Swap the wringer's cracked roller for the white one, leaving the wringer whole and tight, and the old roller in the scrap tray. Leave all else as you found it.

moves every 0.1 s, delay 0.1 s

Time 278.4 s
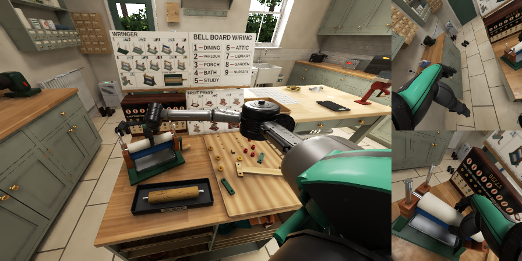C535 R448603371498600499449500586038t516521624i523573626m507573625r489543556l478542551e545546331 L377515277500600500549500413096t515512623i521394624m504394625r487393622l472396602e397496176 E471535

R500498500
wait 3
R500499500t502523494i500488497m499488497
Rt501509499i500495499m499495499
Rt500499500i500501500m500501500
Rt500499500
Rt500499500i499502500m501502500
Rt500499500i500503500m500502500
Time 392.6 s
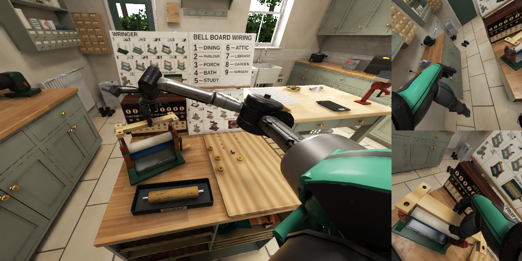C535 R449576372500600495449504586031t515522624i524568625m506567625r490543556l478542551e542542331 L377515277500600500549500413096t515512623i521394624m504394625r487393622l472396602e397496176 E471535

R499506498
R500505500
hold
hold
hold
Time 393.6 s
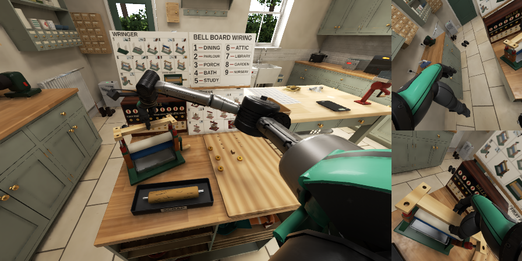C535 R448580372500600494448505586031t515522624i524568625m506567625r490543556l478542551e542543331 L377514277500600500549500413096t515512623i521394624m504394625r487393622l472396602e396496176 E471535

R500505499
R500506500
R500506500
R500505501
R500504500
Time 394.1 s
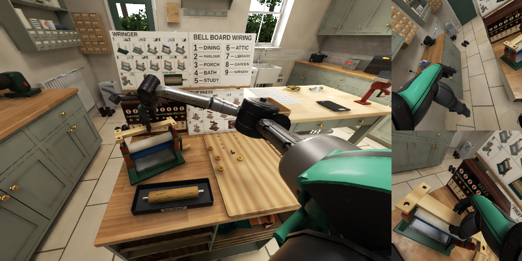C535 R448583372500600494449505586031t515522624i523567625m506567625r490543556l478542551e542544331 L377515277500600500549500413096t515512623i521394624m504394625r487393622l472396602e397496176 E471535

R500505500
R500505500
R500505500
R500505500
R500505500
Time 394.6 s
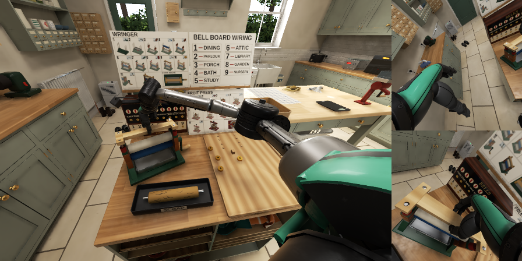C535 R448586372500600494448505586031t515521624i523567625m506567625r490543556l478542551e543545331 L377514277500600500549500413096t515512623i521394624m504394625r487393622l472396602e397496176 E471535

R500503500
hold
R500500500
hold
R500500500
R501503499502500502500
R501506498504499503500
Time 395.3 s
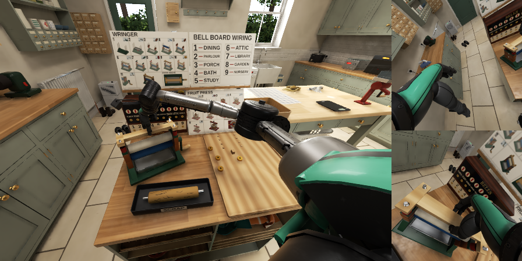C535 R448587372500600494449505586031t515521624i523567625m506567625r490543556l478542551e543546331 L377515277500600500549500413096t515512623i521394624m504394625r487393622l472396602e397496176 E471535

R501505499504499502500
R501502499502500501500
R500500499
hold
R500500500t501518496i500492498m500491497
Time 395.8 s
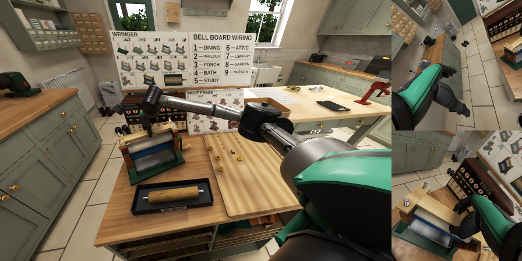C535 R448589372497600498448500585031t515521624i524567625m506567625r490543556l478542551e545547330 L377515277500600500549500413096t515512623i521394624m504394625r487393622l472396602e397496176 E471535

Rt500507499i500497499m500497499
Rt500499500i500501500m500501500
Rt500499500i499501500
Rt500498500i500502500m500502500
Rt500498500i500502500m500502500
Rt500496500i500506500m500506500r500499501l500500501
Rt500491500i500511500m500512500r500498504l500499504
Ri500512500m500512500l500499503
Rr500498506l501498505
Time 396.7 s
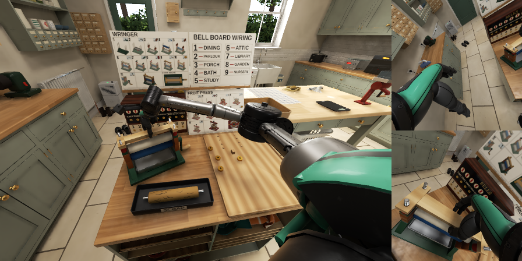C535 R448589371497600498448500585049t515514625i524577625m506577625r490542558l478541553e545547330 L377515277500600500549500413096t515512623i521394624m504394625r487393622l472396602e397496176 E471535

Rt500498500r500500504l500500503
Rr500500504l500500503
Rr500500503l500500502
hold
R500497500r500500502
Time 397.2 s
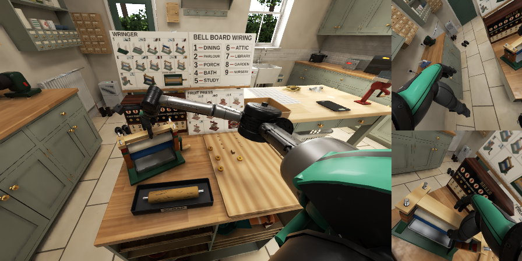C535 R448589371497600498448500585058t515510624i524583625m506583625r490541564l478540557e545547330 L377515277500600500549500413096t515512623i521394624m504394625r487393622l472396602e397496176 E471535

R500487500r500500501l500500501
R500475499
R501470500
R503472501l501499501
R508481504500501500500
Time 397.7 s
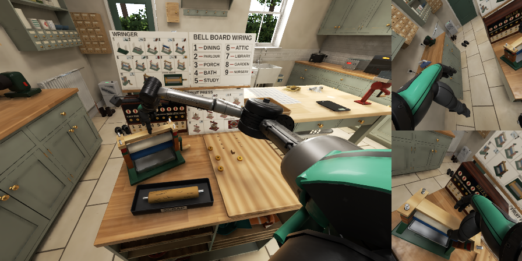C535 R448579372497600498448500585058t515510624i524583625m506583625r490541566l478540559e545543331 L377514277500600500549500413096t515512623i521394624m504394625r487393622l472396602e397496176 E471535

R514490508500502500500
R524496514500504500500
R532499519500505500500
R540500523499506499500
R544500525499507499500
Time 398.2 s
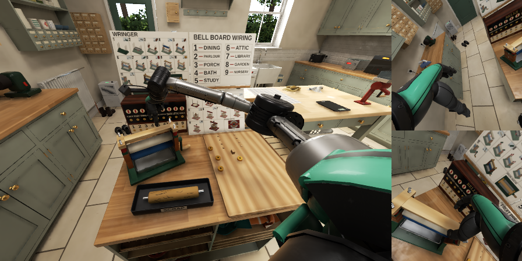C535 R459576378497600499453500588058t515510624i524583625m506583625r490541566l479539560e554542331 L377515277500600500549500413096t515512623i521394624m504394625r487393622l472396602e397496176 E471535

R546501526500507500500
R547503524500507500500
R549507519500507499500
R550512513500507499500
R549518506500507499500
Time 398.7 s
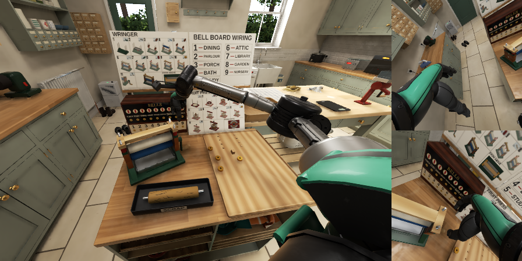C535 R484578390498600499465501594058t515510624i524583625m506583625r490541566l479539560e571542327 L377515277500600500549500413096t515512623i521394624m504394625r487393622l472396602e397496176 E471535

R547522500500508500500
R546525495500508499500
R545526492500508499500
R544528490500507499500
R544528490500507500500
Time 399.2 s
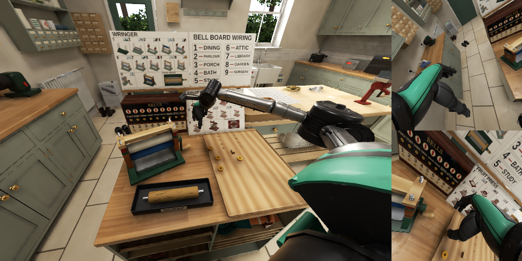C535 R507589389498600499477500597058t515510624i524583625m506583625r490541566l479539560e586544320 L377514277500600500549500413096t515512623i521394624m504394625r487393622l472396602e396496176 E471535

R544528490500507500500
R544528490500507499500
R545528490499507499500
R545528491499507500500
R544528491500507500500
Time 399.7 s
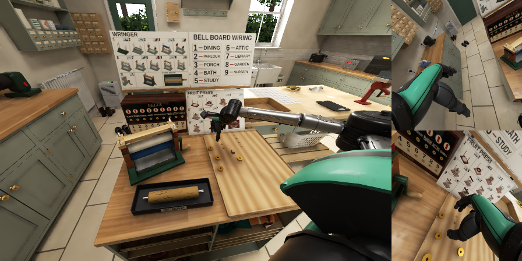C535 R533605383499600500491500600058t515510624i524583625m506583625r490541566l479539560e603541306 L377514277500600500549500413096t515512623i521394624m504394625r487393622l472396602e396496176 E471535

R544528490500507499500
R544527490500507499500
R543527491500507500500
R539525492500506500500
R533521493500505499500
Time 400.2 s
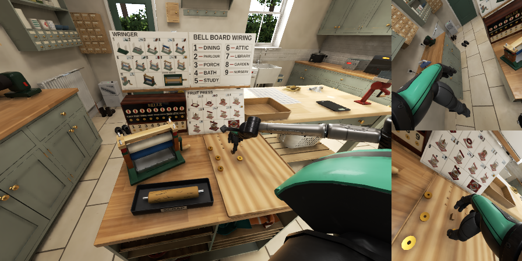C535 R556620378499600500504500600058t515510624i524583625m506583625r490541566l479539560e610536297 L377514277500600500549500413096t515512623i521394624m504394625r487393622l472396602e396496176 E471535

R524516495500504499500
R516512496500503500500
R508506498
hold
R500500500
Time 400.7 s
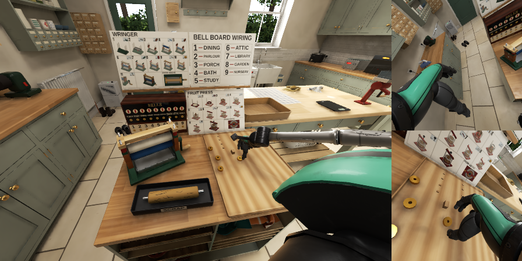C535 R565626376500600500509500600058t515510624i524583625m506583625r490541566l479539560e611535295 L377514277500600500549500413096t515512623i521394624m504394625r487393622l472396602e396496176 E471535

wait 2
Rt500498500i499503500m500497499
Rt500492501i497510501m499480490
Rt500484500i494517500m499465471
Rt500481498i493518498m500466456
Rt500486498i494512498m501481464
Ri497506498m501494481
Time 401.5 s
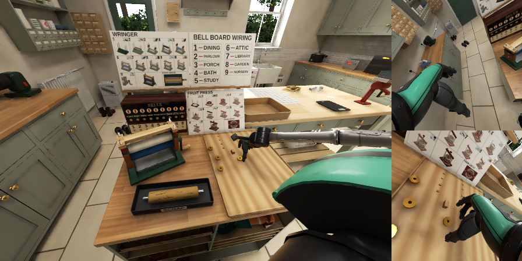C535 R565626376500600500509500600064t515496625i518600626m505549598r490541566l479539560e611535295 L377514277500600500549500413096t515512623i521394624m504394625r487393622l472396602e396496176 E471535

Rm500498493
Rt501499500m500500495
R500500500t501502501i500498501
R500504500t501507502i500493501
R500509499t500512501i500488500
